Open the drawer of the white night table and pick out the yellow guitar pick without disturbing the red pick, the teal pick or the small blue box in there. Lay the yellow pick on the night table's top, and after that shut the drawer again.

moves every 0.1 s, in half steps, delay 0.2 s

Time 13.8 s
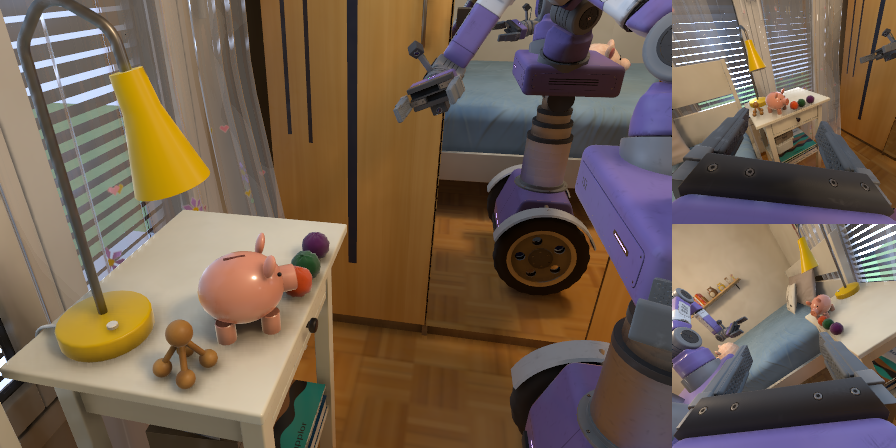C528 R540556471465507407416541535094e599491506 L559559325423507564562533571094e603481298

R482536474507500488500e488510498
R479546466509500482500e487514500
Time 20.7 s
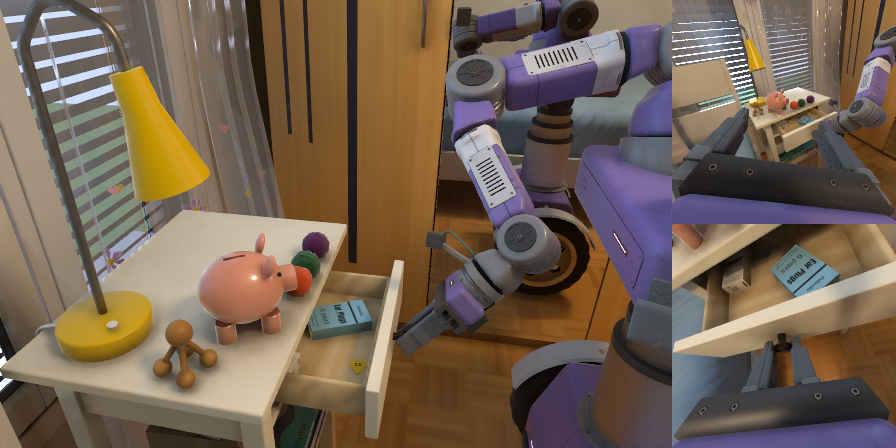C528 R528626389429571496521526594024e559548455 L558559325423507564562533571094e603481298

R540500492
hold
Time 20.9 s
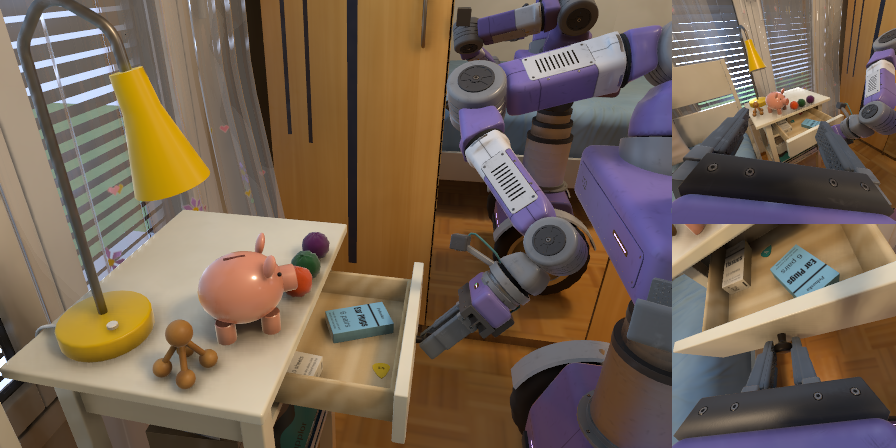C528 R534626388429571496521526594024e560550454 L558559325423507564562533571094e603481298

R514500499499498497500
hold
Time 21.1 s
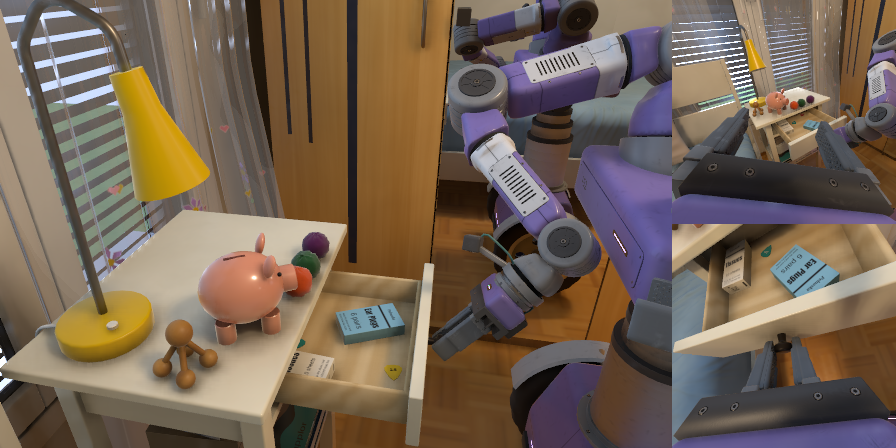C528 R537626387430571496521526594024e560550453 L558559325423507564562533571094e603481298

hold
R500500500500500500500
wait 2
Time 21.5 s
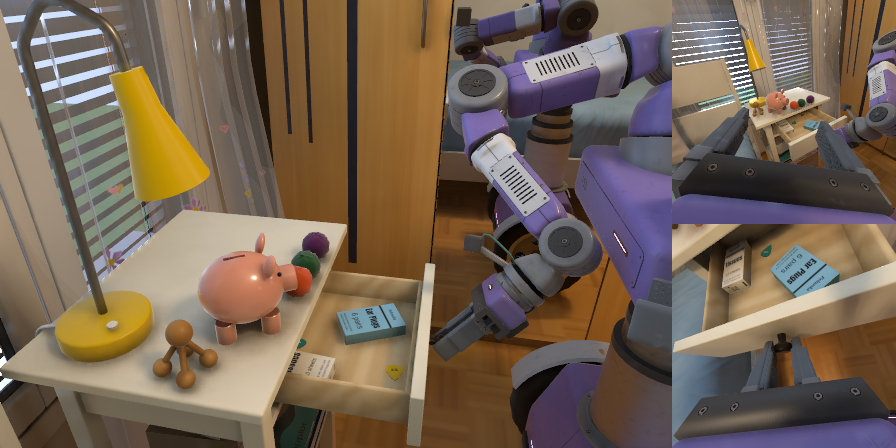C528 R537626387430571496521526594023e560550453 L558559325423507564562533571094e603481298

hold
R500500500500500500515
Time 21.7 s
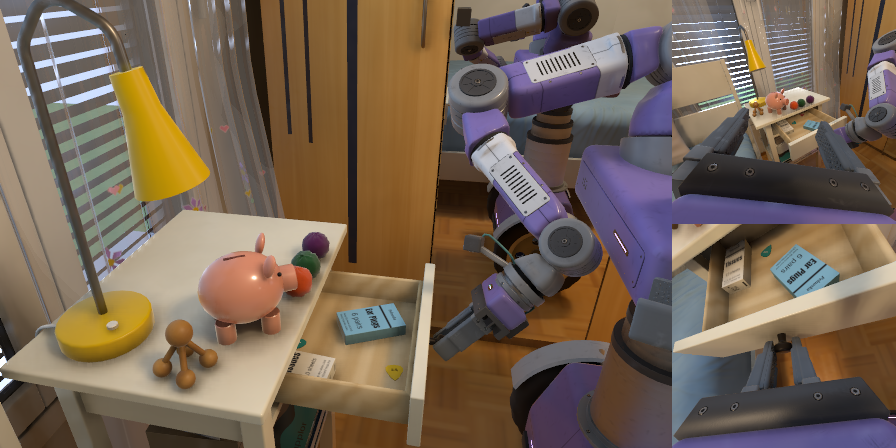C528 R537626387430571496521526594023e560550453 L559559325423507564562533571094e603481298

hold
hold
hold
